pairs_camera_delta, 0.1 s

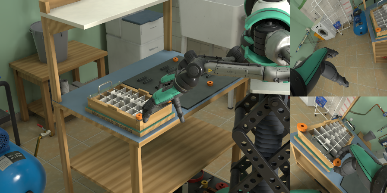R 100 8 1987, 3 88 46, -88 -20 43, 27, tips 14 26 124, 24 68 125, 6 67 125, -9 41 58, -22 41 52. L 64 70 1506, 3 88 47, 97 8 -21, 96, tips 15 12 123, 21 -106 124, 4 -106 125, -13 -107 122, -28 -104 102. Base. Camera 1833, -3 -88 -47

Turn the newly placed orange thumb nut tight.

R: position x=+1 y=-1 z=+2 rotation rx=-0.6 ry=-27.3 rz=-14.8 grip=+1 thumb thumb_x=+0 thumb_y=+0 thumb_z=+0 index index_x=+0 index_y=-1 index_z=+0 middle middle_x=+0 middle_y=+1 middle_z=+0 ring ring_x=+0 ring_y=+0 ring_z=+0 little little_x=+0 little_y=+0 little_z=+1 | L: position x=+0 y=-2 z=+1 rotation rx=-0.1 ry=+0.0 rz=+0.0 | base forward=+0 left=+0 turn_left=+0.0
